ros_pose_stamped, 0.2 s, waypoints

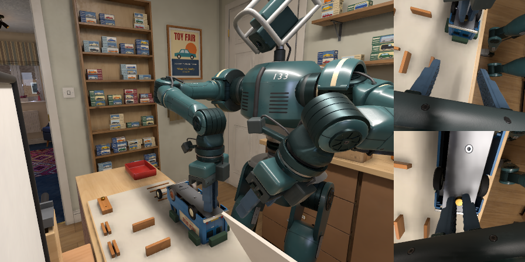R 431 68 96, -1 0 -100, -97 -26 1, 11. L 447 212 166, -6 -57 -82, -99 13 -1, 60. Base. Camera 773 432 390, -63 -75 -21, -76 64 -2
right_pose: {position: {x: 0.4305, y: 0.0682, z: 0.0960}, orientation: {x: 0.793, y: -0.610, z: -0.002, w: 0.003}}
right_gripper: {position: 0.0114}
left_pose: {position: {x: 0.4470, y: 0.2118, z: 0.1659}, orientation: {x: 0.630, y: -0.717, z: 0.200, w: 0.221}}
left_gripper: {position: 0.0603}
base: {forward: 0.0000, left: 0.0000, turn_left: 0.000}

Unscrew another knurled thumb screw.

right_pose: {position: {x: 0.4305, y: 0.0678, z: 0.0953}, orientation: {x: 0.898, y: -0.440, z: -0.005, w: 0.004}}
right_gripper: {position: 0.0004}
left_pose: {position: {x: 0.4471, y: 0.2119, z: 0.1658}, orientation: {x: 0.630, y: -0.717, z: 0.200, w: 0.221}}
base: {forward: -0.0003, left: 0.0000, turn_left: 0.000}
